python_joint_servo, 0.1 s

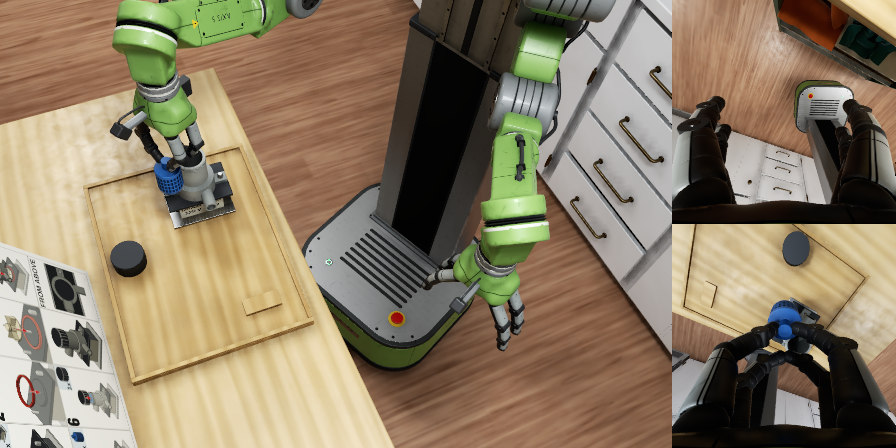R joints -5 -6 90 29 120 148 -150, 532 -159 232, 2 1 -100, 8 -100 -1, 10, tips 19 -11 147, 18 15 147, -18 6 144, -18 -5 143. L joints 27 -39 77 77 65 -154 128, 365 342 147, 0 0 -100, 0 -100 0, 126, tips 18 74 147, 18 -74 147, -18 -74 147, -18 74 147. Torso joints 797. Base. Camera 889 462 1114, -42 -33 -84, -68 73 5
right.servo_j([-0.081, -0.108, 1.577, 0.515, 2.103, 2.579, -2.612])
right.gripper.move(0.010)
right.move_thumb(0.019, -0.011, 0.147)
right.move_index(0.018, 0.015, 0.147)
right.move_middle(-0.018, 0.006, 0.144)
right.move_ring(-0.018, -0.005, 0.143)
left.servo_j([0.471, -0.685, 1.350, 1.342, 1.133, -2.682, 2.232])
left.gripper.move(0.126)
left.move_thumb(0.018, 0.074, 0.147)
left.move_index(0.018, -0.074, 0.147)
left.move_middle(-0.018, -0.074, 0.147)
left.move_ring(-0.018, 0.074, 0.147)
torso.move(0.797)
base.move(0.000, 0.000, 0.000)

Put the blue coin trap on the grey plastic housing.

right.servo_j([-0.039, -0.327, 1.696, 0.653, 1.981, 2.721, -2.775])
right.gripper.move(0.000)
right.move_thumb(0.019, 0.005, 0.139)
right.move_index(0.018, -0.009, 0.135)
right.move_middle(-0.018, -0.008, 0.137)
right.move_ring(-0.018, 0.008, 0.136)
left.servo_j([0.470, -0.681, 1.348, 1.340, 1.131, -2.680, 2.231])
